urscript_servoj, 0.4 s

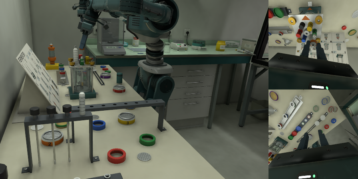R joints 87 85 -70 112 -83 107 60, 359 -418 329, 0 0 -100, -53 -85 0, 34. L joints 99 44 -95 121 -99 80 62, 437 130 274, 29 -7 -95, 26 97 1, 23. Torso joints 490. Base. Camera 569 1323 449, -32 -89 -32, -95 32 5
servoj([1.5249, 1.4791, -1.2147, 1.9537, -1.4510, 1.8611, 1.0541]) # right
rq_move(176) # right
servoj([1.7321, 0.7723, -1.6573, 2.1033, -1.7337, 1.3946, 1.0894]) # left
rq_move(202) # left
set_torso([0.490])
set_base([0.000, 0.000, 0.0000])

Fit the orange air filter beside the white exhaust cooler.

servoj([1.5237, 1.4809, -1.2154, 1.9554, -1.4514, 1.8589, 1.0539]) # right
servoj([1.6764, 0.7672, -1.6976, 2.0933, -1.7890, 1.3559, 1.0943]) # left
rq_move(255) # left
set_base([0.000, 0.000, -0.0003])
